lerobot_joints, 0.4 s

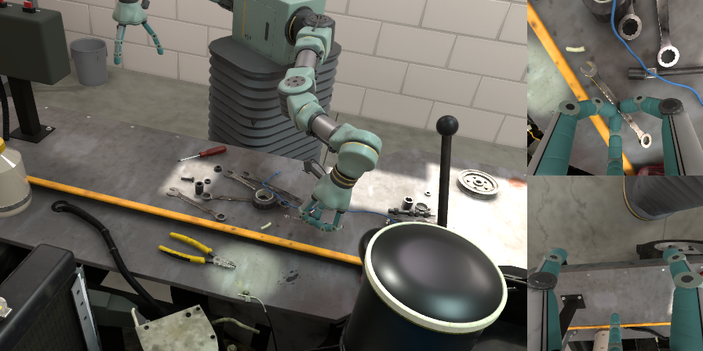R joints 114 25 -97 90 -107 114 116, 507 -106 207, 0 0 -100, 0 100 0, 142, tips 0 -82 147, 71 41 147, -71 41 147. L joints 82 31 81 49 66 134 86, 455 650 34, 16 -22 -96, -84 -54 -1, 4, tips 0 16 133, 6 -4 132, -7 -3 132. Torso joints 258. Camera 1146 1161 796, -56 -57 -60, -75 65 9
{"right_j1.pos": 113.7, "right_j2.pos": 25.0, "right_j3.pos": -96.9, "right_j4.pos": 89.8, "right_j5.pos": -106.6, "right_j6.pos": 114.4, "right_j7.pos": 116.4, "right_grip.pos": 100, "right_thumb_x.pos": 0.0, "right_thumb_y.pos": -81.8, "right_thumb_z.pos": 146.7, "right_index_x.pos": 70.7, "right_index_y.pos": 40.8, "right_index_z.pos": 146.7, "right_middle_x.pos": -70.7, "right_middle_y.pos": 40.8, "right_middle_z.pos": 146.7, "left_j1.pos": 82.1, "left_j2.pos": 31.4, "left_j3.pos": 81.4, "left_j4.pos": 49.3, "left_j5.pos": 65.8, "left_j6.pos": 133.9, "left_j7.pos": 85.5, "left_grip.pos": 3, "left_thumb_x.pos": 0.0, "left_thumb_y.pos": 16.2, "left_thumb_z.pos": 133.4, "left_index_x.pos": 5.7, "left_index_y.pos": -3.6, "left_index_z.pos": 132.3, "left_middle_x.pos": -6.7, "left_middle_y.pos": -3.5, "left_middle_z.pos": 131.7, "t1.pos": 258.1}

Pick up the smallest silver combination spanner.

{"right_j1.pos": 113.7, "right_j2.pos": 25.0, "right_j3.pos": -96.9, "right_j4.pos": 89.8, "right_j5.pos": -106.6, "right_j6.pos": 114.4, "right_j7.pos": 116.4, "right_grip.pos": 100, "right_thumb_x.pos": 0.0, "right_thumb_y.pos": -81.8, "right_thumb_z.pos": 146.7, "right_index_x.pos": 70.7, "right_index_y.pos": 40.8, "right_index_z.pos": 146.8, "right_middle_x.pos": -70.7, "right_middle_y.pos": 40.8, "right_middle_z.pos": 146.8, "left_j1.pos": 86.2, "left_j2.pos": 26.7, "left_j3.pos": 77.9, "left_j4.pos": 51.9, "left_j5.pos": 58.7, "left_j6.pos": 131.3, "left_j7.pos": 72.0, "left_grip.pos": 0, "left_thumb_x.pos": 0.0, "left_thumb_y.pos": 12.3, "left_thumb_z.pos": 130.9, "left_index_x.pos": 1.9, "left_index_y.pos": -1.1, "left_index_z.pos": 129.7, "left_middle_x.pos": -3.3, "left_middle_y.pos": -2.4, "left_middle_z.pos": 129.4, "t1.pos": 258.1}
